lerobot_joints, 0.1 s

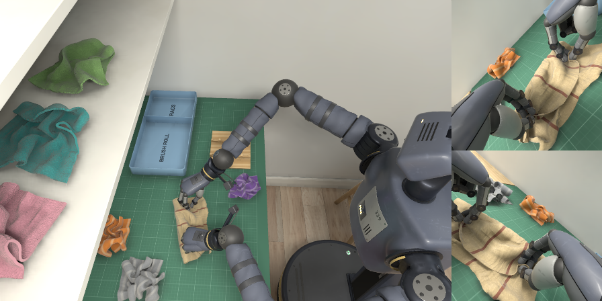R joints 101 35 -128 87 54 -14 66, 668 -130 800, 16 22 -96, 89 39 24, 0, tips 16 42 123, 23 55 125, 6 54 124, -10 42 58, -22 41 52. L joints 74 24 -84 91 38 -63 59, 635 19 802, 14 -4 -99, -95 27 -14, 0, tips 15 -42 123, 23 -54 124, 6 -54 124, -10 -42 57, -22 -41 52. Torso joints 569. Base. Camera 513 447 1840, 3 -63 -78, -100 -4 0
{"right_j1.pos": 101.3, "right_j2.pos": 35.5, "right_j3.pos": -127.9, "right_j4.pos": 86.8, "right_j5.pos": 53.8, "right_j6.pos": -13.6, "right_j7.pos": 65.8, "right_grip.pos": 0, "right_thumb_x.pos": 15.8, "right_thumb_y.pos": 41.8, "right_thumb_z.pos": 122.8, "right_index_x.pos": 23.3, "right_index_y.pos": 55.2, "right_index_z.pos": 125.0, "right_middle_x.pos": 6.3, "right_middle_y.pos": 54.3, "right_middle_z.pos": 124.1, "right_ring_x.pos": -10.0, "right_ring_y.pos": 42.0, "right_ring_z.pos": 57.7, "right_little_x.pos": -21.6, "right_little_y.pos": 41.3, "right_little_z.pos": 52.4, "left_j1.pos": 74.1, "left_j2.pos": 24.3, "left_j3.pos": -83.7, "left_j4.pos": 90.6, "left_j5.pos": 38.0, "left_j6.pos": -62.6, "left_j7.pos": 59.1, "left_grip.pos": 0, "left_thumb_x.pos": 15.3, "left_thumb_y.pos": -41.7, "left_thumb_z.pos": 123.0, "left_index_x.pos": 23.3, "left_index_y.pos": -54.5, "left_index_z.pos": 124.3, "left_middle_x.pos": 6.4, "left_middle_y.pos": -54.0, "left_middle_z.pos": 124.3, "left_ring_x.pos": -9.8, "left_ring_y.pos": -42.1, "left_ring_z.pos": 57.2, "left_little_x.pos": -21.7, "left_little_y.pos": -41.4, "left_little_z.pos": 52.1, "t1.pos": 568.5, "forward.pos": 0.0, "left.pos": 0.0, "turn_left.pos": 0.0}

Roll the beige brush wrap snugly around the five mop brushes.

{"right_j1.pos": 101.6, "right_j2.pos": 34.5, "right_j3.pos": -128.8, "right_j4.pos": 85.6, "right_j5.pos": 55.2, "right_j6.pos": -12.7, "right_j7.pos": 65.3, "right_grip.pos": 0, "right_thumb_x.pos": 15.4, "right_thumb_y.pos": 43.4, "right_thumb_z.pos": 122.5, "right_index_x.pos": 23.1, "right_index_y.pos": 53.9, "right_index_z.pos": 124.6, "right_middle_x.pos": 6.3, "right_middle_y.pos": 53.8, "right_middle_z.pos": 124.0, "right_ring_x.pos": -10.5, "right_ring_y.pos": 41.5, "right_ring_z.pos": 58.2, "right_little_x.pos": -21.2, "right_little_y.pos": 40.7, "right_little_z.pos": 52.4, "left_j1.pos": 74.1, "left_j2.pos": 23.9, "left_j3.pos": -83.6, "left_j4.pos": 89.4, "left_j5.pos": 38.4, "left_j6.pos": -62.1, "left_j7.pos": 58.5, "left_grip.pos": 1, "left_thumb_x.pos": 15.4, "left_thumb_y.pos": -44.1, "left_thumb_z.pos": 122.1, "left_index_x.pos": 22.9, "left_index_y.pos": -54.0, "left_index_z.pos": 124.5, "left_middle_x.pos": 6.4, "left_middle_y.pos": -53.5, "left_middle_z.pos": 124.3, "left_ring_x.pos": -9.9, "left_ring_y.pos": -42.0, "left_ring_z.pos": 57.3, "left_little_x.pos": -21.4, "left_little_y.pos": -41.5, "left_little_z.pos": 52.1, "t1.pos": 568.4, "forward.pos": 0.0, "left.pos": 0.0, "turn_left.pos": 0.0}
